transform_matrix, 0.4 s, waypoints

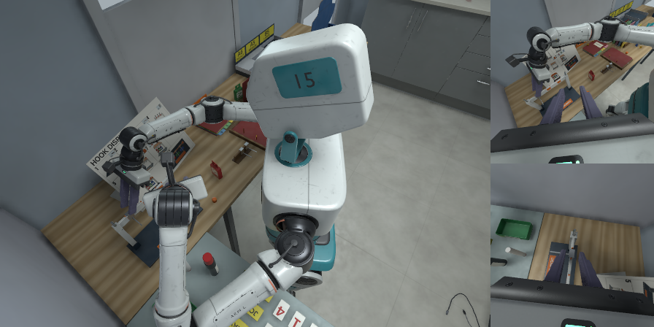R 600 112 226, 24 45 -86, 88 -48 -1, 33. L 373 115 416, 35 -61 -71, -87 -50 0, 38. Base. Camera 106 470 1012, 13 -59 -79, -99 -15 -5
right matrix: 0.414 0.879 0.236 0.600 0.757 -0.477 0.446 0.112 0.505 -0.006 -0.863 0.226; gripper: 0.033
left matrix: 0.350 -0.868 0.352 0.373 -0.614 -0.496 -0.614 0.115 0.707 -0.001 -0.707 0.416; gripper: 0.038
base: 0.000 0.000 0.000

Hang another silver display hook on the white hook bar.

right matrix: 0.408 0.883 0.234 0.593 0.760 -0.470 0.448 0.060 0.506 -0.005 -0.863 0.271; gripper: 0.036
left matrix: 0.351 -0.868 0.352 0.373 -0.614 -0.496 -0.613 0.115 0.707 -0.001 -0.707 0.417
